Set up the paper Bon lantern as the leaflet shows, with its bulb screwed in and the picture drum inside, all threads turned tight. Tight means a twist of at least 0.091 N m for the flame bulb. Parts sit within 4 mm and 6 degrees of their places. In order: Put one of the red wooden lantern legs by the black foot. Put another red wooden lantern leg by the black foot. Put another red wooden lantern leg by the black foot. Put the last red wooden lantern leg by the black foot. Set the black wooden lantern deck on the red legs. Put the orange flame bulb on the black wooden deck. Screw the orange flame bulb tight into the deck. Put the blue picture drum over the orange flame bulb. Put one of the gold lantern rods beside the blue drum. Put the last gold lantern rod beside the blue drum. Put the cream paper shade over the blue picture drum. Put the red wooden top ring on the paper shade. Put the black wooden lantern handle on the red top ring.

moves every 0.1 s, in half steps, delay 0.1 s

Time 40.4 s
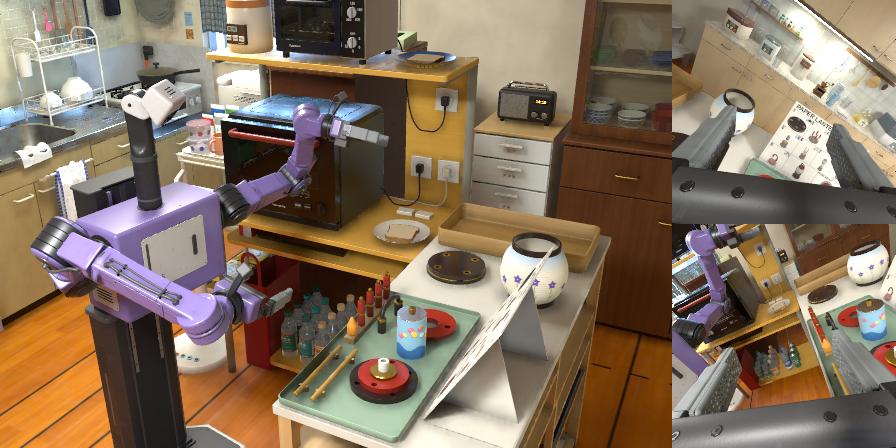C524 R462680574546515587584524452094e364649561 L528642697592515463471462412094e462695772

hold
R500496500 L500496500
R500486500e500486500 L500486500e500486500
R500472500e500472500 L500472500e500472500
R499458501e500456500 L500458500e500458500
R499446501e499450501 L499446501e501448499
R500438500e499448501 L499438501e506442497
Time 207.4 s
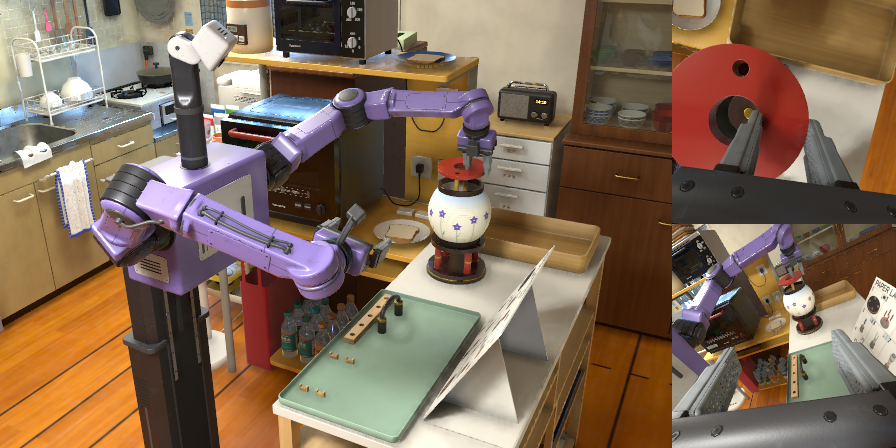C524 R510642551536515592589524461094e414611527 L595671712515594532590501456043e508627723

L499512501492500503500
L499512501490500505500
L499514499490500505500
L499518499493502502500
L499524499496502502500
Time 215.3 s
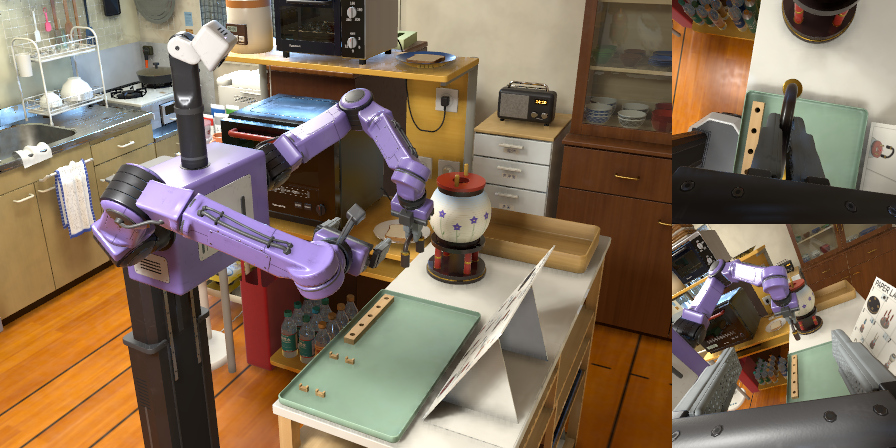C524 R510642551536515592589524461094e414611527 L547692661508591541587513453011e512625714

L568408559503496500500
L568408559501494501500
L570406560
L568408562501496499500
L568408562501496499500
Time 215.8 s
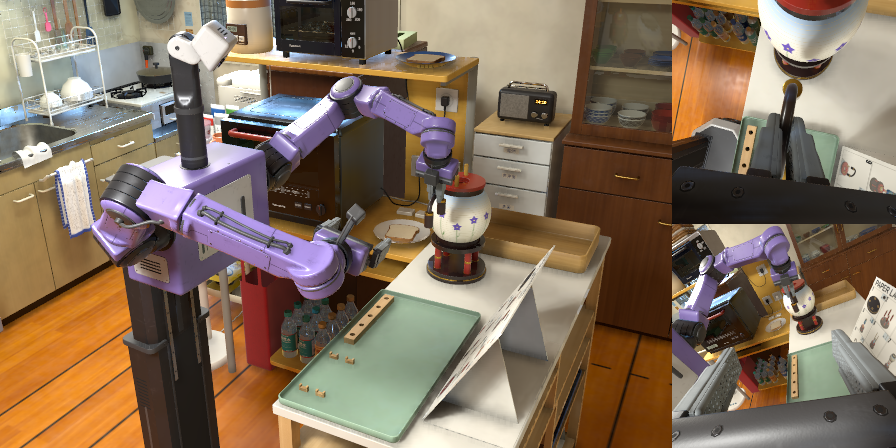C524 R510642551536515592589524461094e414611527 L562671674506591541589514456011e507617717

L567414569
L565420577503496500500
L560438592
L553456605503496500500
L542478611
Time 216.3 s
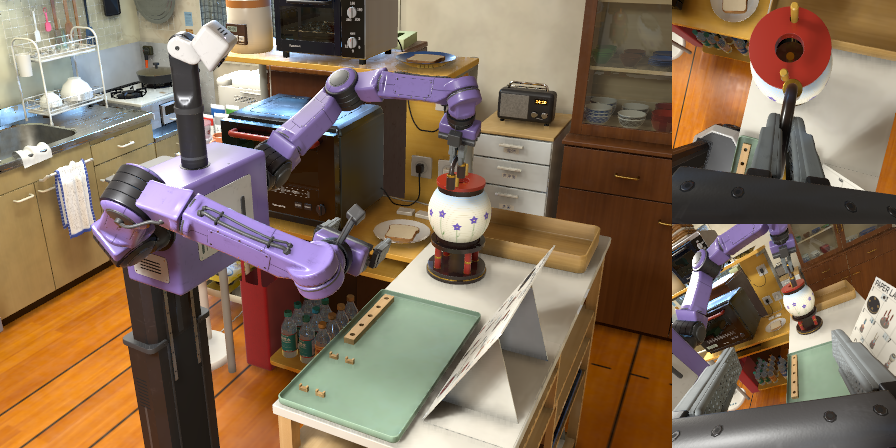C524 R510642551536515592589524461094e414611527 L577653690505591542590514459011e504611713

L532494610501498499500
L522508598
L513514582
L507514558
L505510539
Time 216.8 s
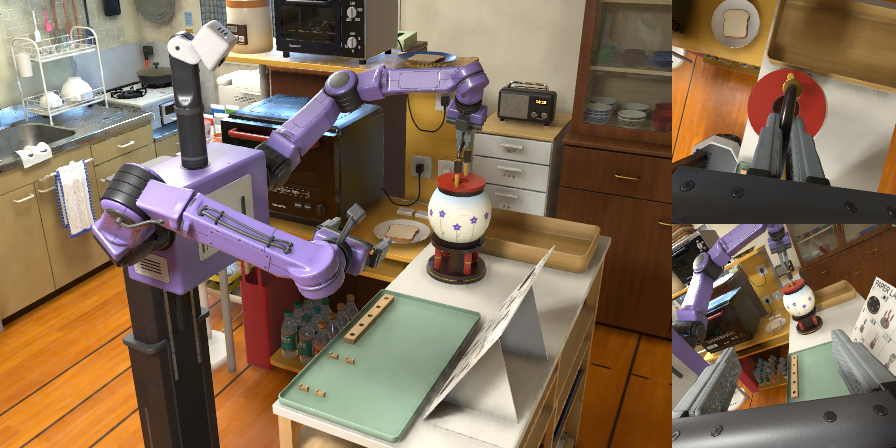C524 R510642551536515592589524461094e414611527 L584651711504591542590514460011e503614718

hold
L502502507
hold
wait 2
L497502500
L499506499501500501500
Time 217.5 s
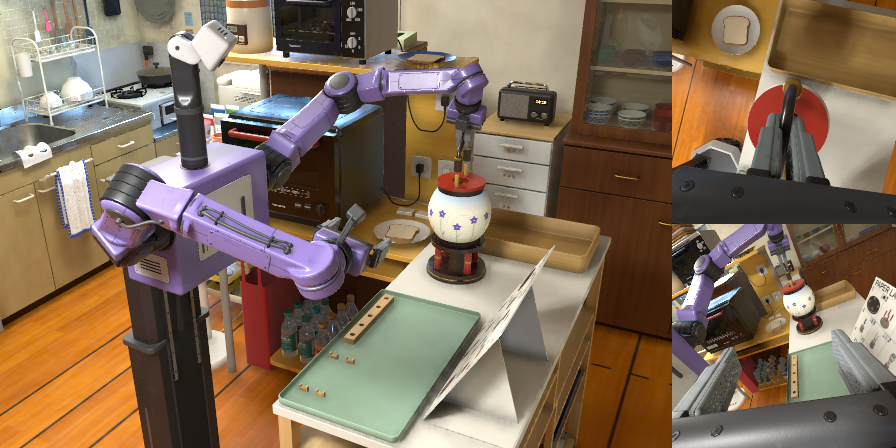C524 R510642551536515592589524461094e414611527 L585653718505591542591514460011e503616720

L499510499
L500512500
L500514500
L500514500
L500514500
